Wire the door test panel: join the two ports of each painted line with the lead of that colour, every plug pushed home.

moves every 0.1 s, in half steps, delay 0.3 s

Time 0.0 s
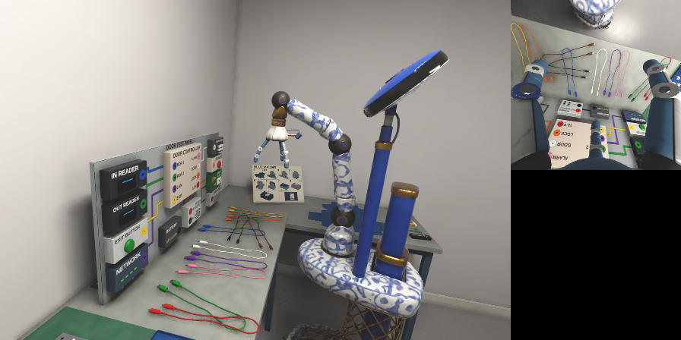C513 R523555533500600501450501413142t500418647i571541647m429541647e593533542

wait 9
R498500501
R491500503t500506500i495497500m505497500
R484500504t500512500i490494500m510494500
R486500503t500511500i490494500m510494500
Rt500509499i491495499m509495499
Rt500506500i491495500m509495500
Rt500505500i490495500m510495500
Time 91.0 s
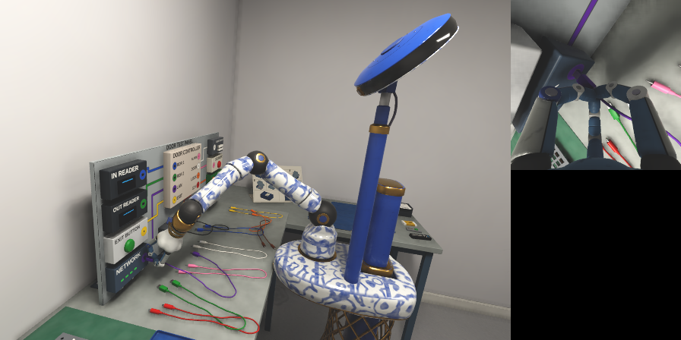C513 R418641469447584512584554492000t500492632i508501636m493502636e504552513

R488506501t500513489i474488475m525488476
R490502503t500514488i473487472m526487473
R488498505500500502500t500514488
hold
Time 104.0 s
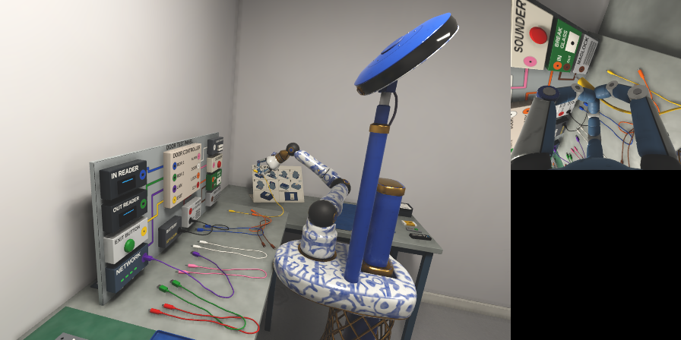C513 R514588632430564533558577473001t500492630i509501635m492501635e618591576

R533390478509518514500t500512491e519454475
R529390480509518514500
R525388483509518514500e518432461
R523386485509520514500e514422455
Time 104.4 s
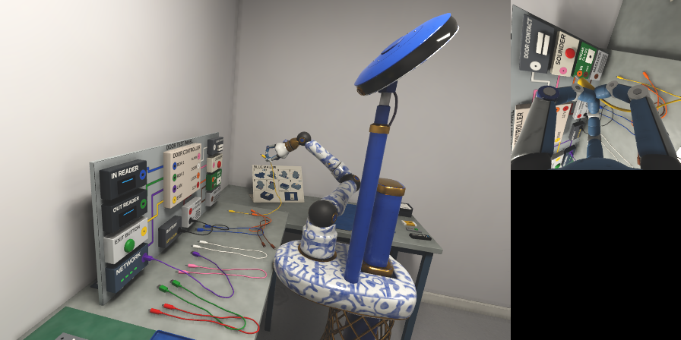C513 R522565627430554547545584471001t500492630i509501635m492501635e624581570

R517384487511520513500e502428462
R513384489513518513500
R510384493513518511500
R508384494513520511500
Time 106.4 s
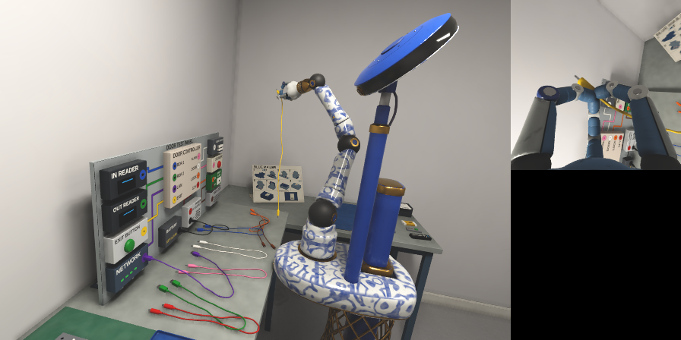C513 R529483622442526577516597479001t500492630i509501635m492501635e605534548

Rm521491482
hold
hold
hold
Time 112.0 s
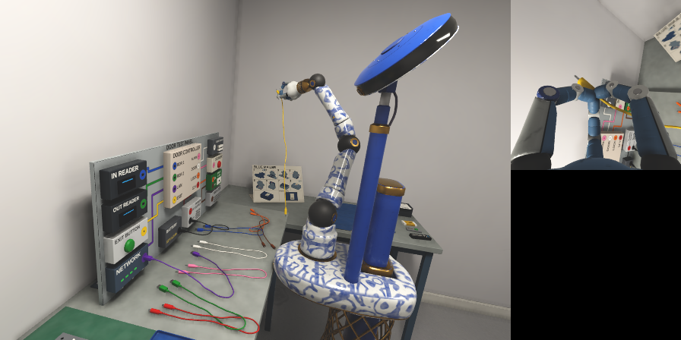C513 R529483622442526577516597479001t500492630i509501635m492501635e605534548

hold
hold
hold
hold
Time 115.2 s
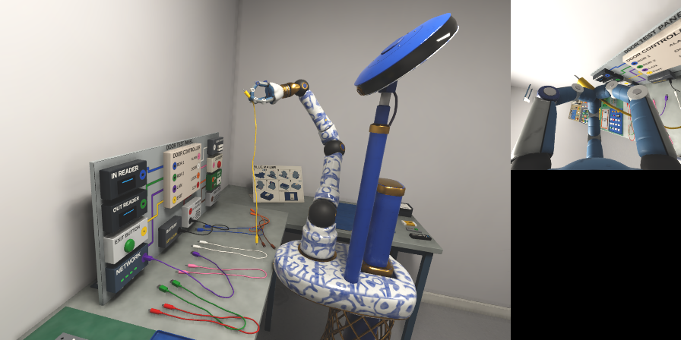C513 R490493542413526459524597511001t500492631i508501635m492501635e593543565

R503528558
R503530562500500500500
R504532566
R504534570
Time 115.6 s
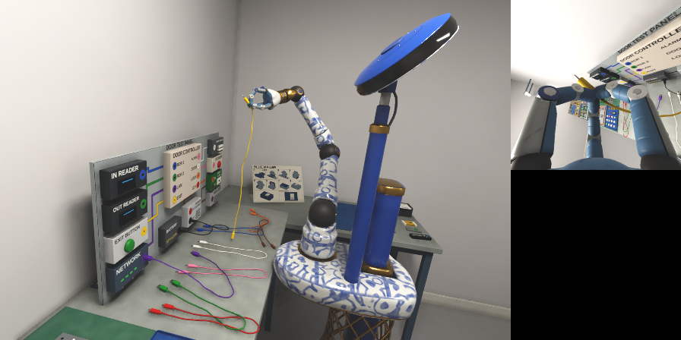C513 R491499554414526456523597512001t500492631i508501635m492501635e591550570

R504536572e497524516
R504538578e495522514
R505540582500502496500
R505542588500504494500
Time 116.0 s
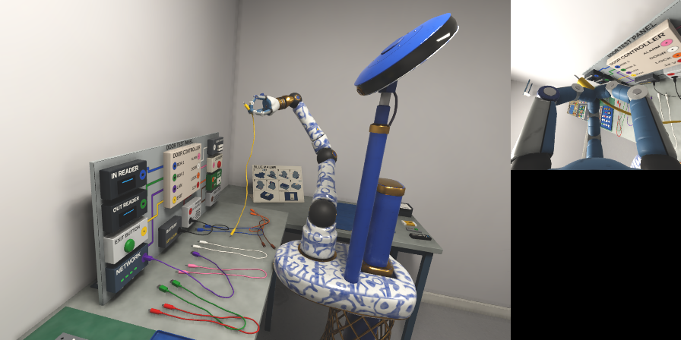C513 R492507569414525456523597512001t500492631i508501635m492501635e590556575

R505544592500506492500t500510493i478491480m524490479
R505548596499508490500t500512491i476490477m525489476
R503556598499510488500t500513490i474489475m527488474
R501566592499510486500
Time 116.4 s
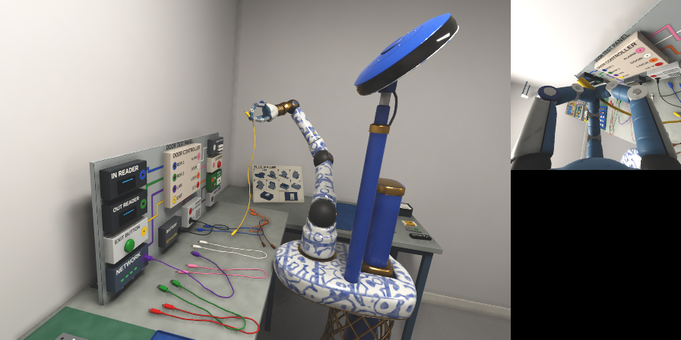C513 R493516588414528458526596510001t500492631i508501635m492501635e586559578

R495586548499510486500
R484602497497510486500
R479598451497510486500
R474586419497508486500
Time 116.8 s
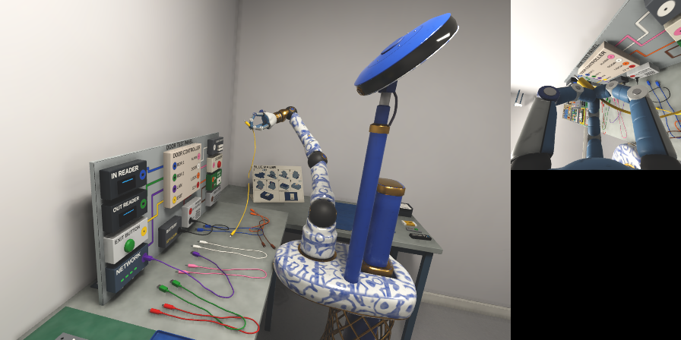C513 R493531606414535463535593507001t500492631i508501635m492501635e583563580

R471576401497508486500e567520488
R470568395495508488500e557502483
R470562391495508488500e545490480
R468560388495508486500e529480480
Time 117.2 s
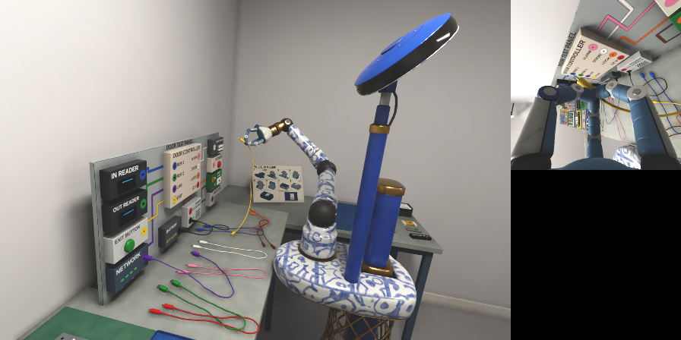C513 R487551591416543468545589503001t500492631i508501635m492501635e598573581

R466556386495508486500e519468479
R466552386495508488500
R466550386493508488500
R466550384493508488500
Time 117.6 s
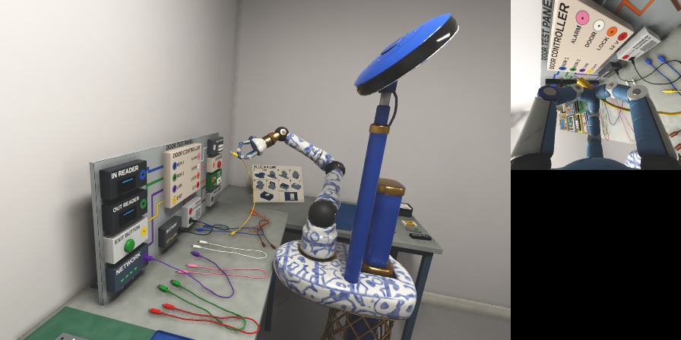C513 R480564568418550472553585497001t500492631i508501635m492501635e605568577

R464550384493508488500
R462548384493508488500e463408450
R459546382493508488500
R459546382493510488500
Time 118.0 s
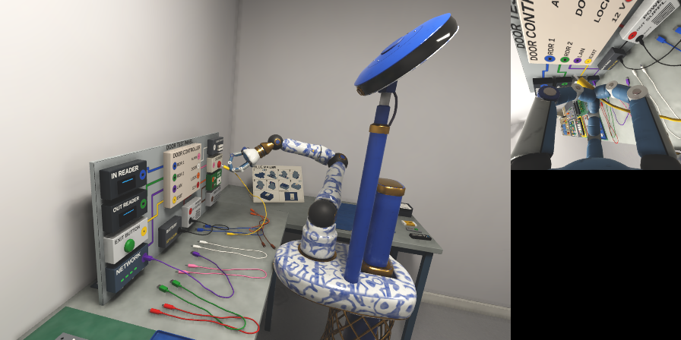C513 R474574547420555475559581490001t500492631i508500635m492501635e604559572

R460546384493510488500
R460546384491508490500
R456548384491508490500
R454546386491508490500
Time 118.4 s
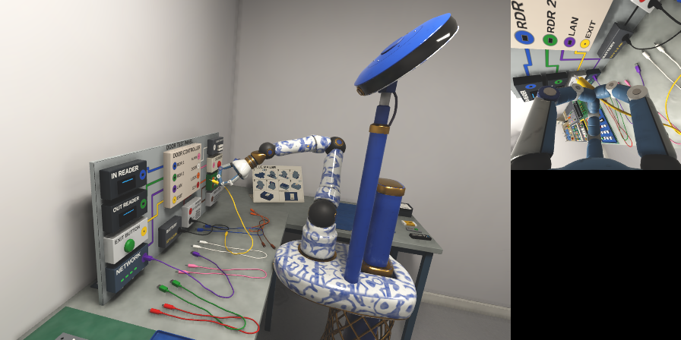C513 R464586520424562478565574482001t500492631i508500635m492501635e589533555

R456544394491508490500e410456401
R459542404493506490500e417472408
R461536418494506492500e427484416
R464528432494506494500
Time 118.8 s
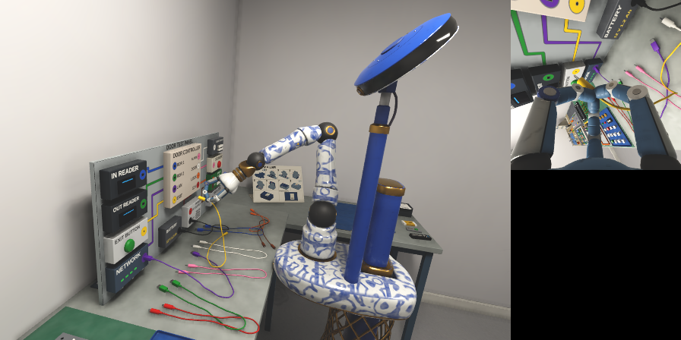C513 R455597497428566479569567473001t500492631i508500635m492501635e570520533

R469526442496504496500
R469526446496504496500e449504455
R461528444496506494500e438512467
R449534443494506492500e423520476
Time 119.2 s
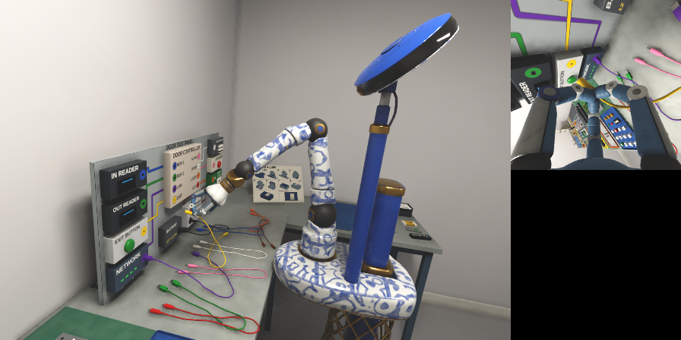C513 R447604482430569479571562468001t500492631i508500635m492501635e556518518

R439538443494506492500e415528481
R430536458496506494500e411538493
R423530478496506496500e414546509
R436518494
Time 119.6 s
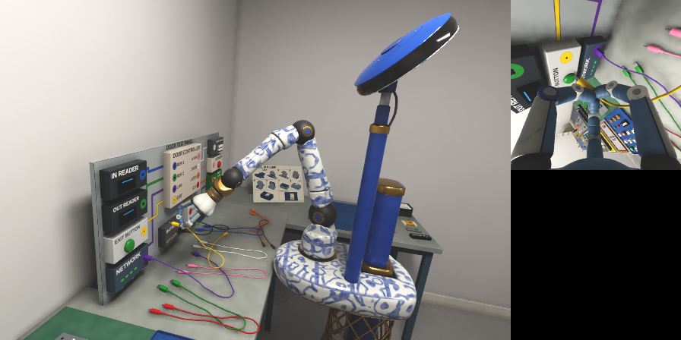C513 R436611470433571478573557463001t500492631i508500635m492501635e540522513

R458506502
R480498501
R492498502t500511493i477491480m524490479
Rt500509494i479492482m522491482
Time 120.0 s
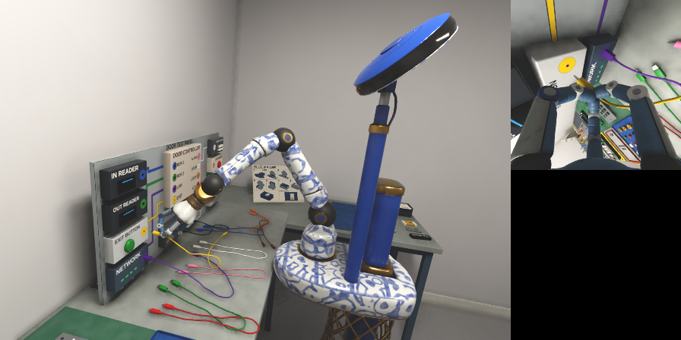C513 R423615467434572479573555460001t500492631i508500635m492501635e526530516

hold
Rm522491481
hold
hold
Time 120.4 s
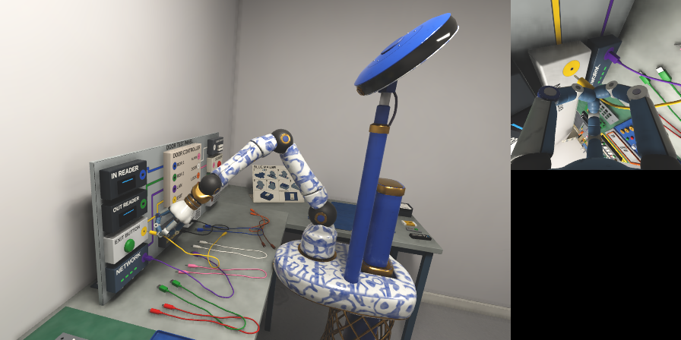C513 R422615468434572479573555460001t500492631i508501635m492501636e525531516

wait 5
R498498504500500496500
R496498506500500492500
R492498508497502488500
R492496506495500488500
R494498504
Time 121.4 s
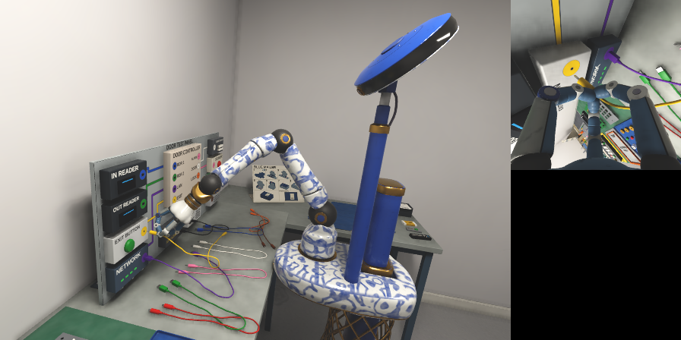C513 R422615468435573479574554460001t500492631i508501635m492501636e524532519

R492500502500500498500
R492502498
R492504496
R492504496
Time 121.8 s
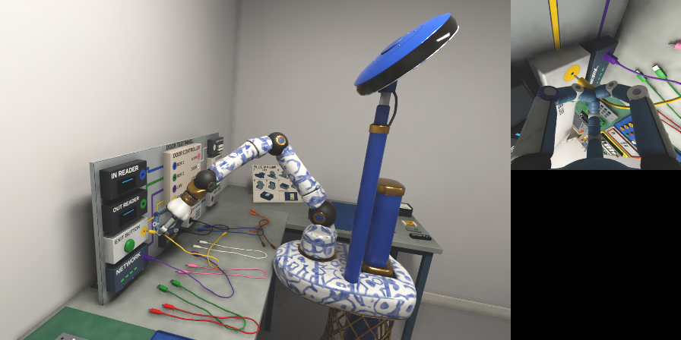C513 R420614469440577477577548458001t500492631i509501635m492501636e521535523

R492502496
R492500500
R494498504
R494498504t500510493i478491481m523490480
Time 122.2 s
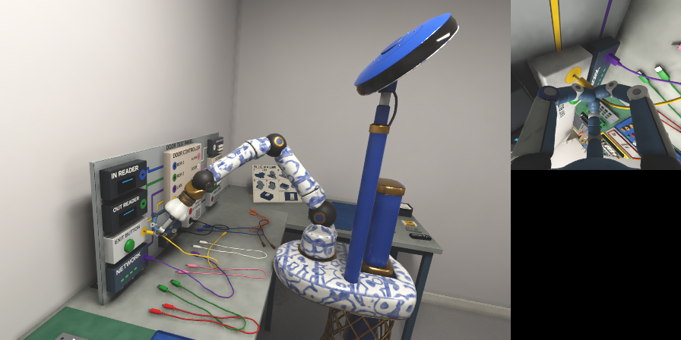C513 R419615469440577478577548458000t500492631i508501635m492501636e520537523

Rt500511491i476490478m525489477
Rt500513490i474489475m526488474
Rt500514489i474489474m527488473
hold
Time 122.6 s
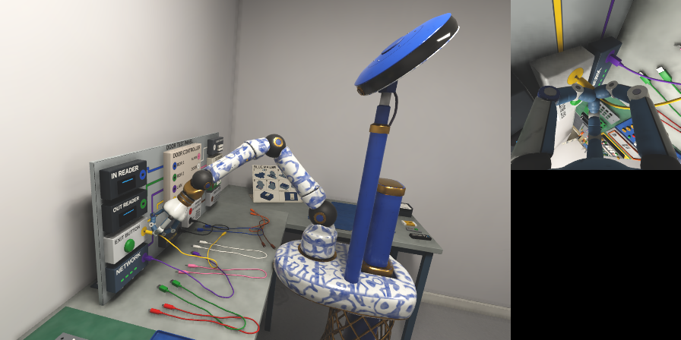C513 R418615469440577478577548458000t500492631i508501635m492501636e519537523

hold
Ri473488474m527487473
hold
hold
hold
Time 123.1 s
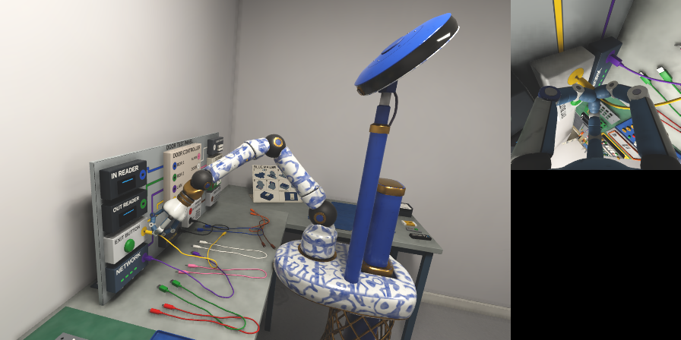C513 R418615469440577478577548458000t500492631i508501636m492501636e519537523

hold
R492498504
R486496507
R480498509
R478498509
R476498509
R474500509i473487473m528486472
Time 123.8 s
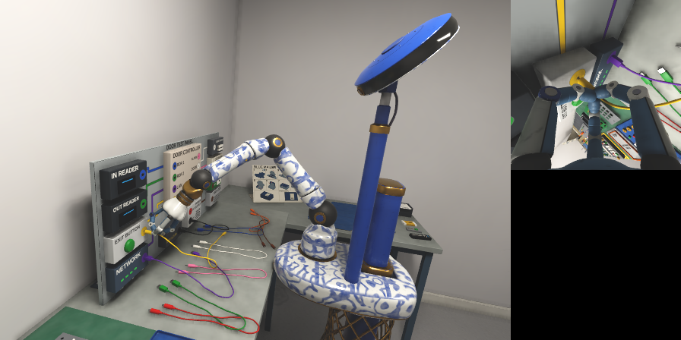C513 R417615469440577478577548459000t500493631i508502636m492502636e518538524

R478502503
R480502501
R482502503
R484500507
